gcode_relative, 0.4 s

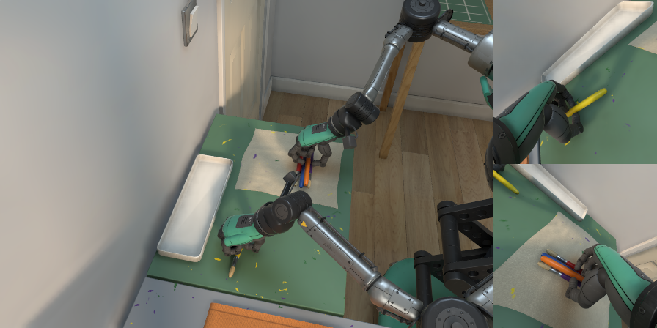R 543 -65 13, 0 1 -100, 100 0 0, 8, tips 18 31 106, 18 63 108, 7 44 72, -10 41 63, -22 40 57. L 654 227 -5, 0 0 -100, -100 3 0, 4, tips 17 -33 106, 18 -61 107, 6 -43 74, -10 -40 66, -22 -39 59. Base. Camera 521 812 834, 15 -71 -69, -97 -23 2

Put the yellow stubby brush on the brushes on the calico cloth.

T1 G91 G1 X0.0 Y0.0 Z0.0 A0.0 B0.0 C0.0 S8.1
T1 M100 (middle) 0.0 -0.5 1.9
T1 M100 (ring) 0.2 0.2 2.7
T1 M100 (little) 1.1 -0.7 1.6
T2 G91 G1 X0.0 Y0.0 Z0.0 A0.0 B0.0 C0.0 S0.9
T2 M100 (thumb) -0.1 0.0 -0.7
T2 M100 (index) 0.3 0.0 -1.5
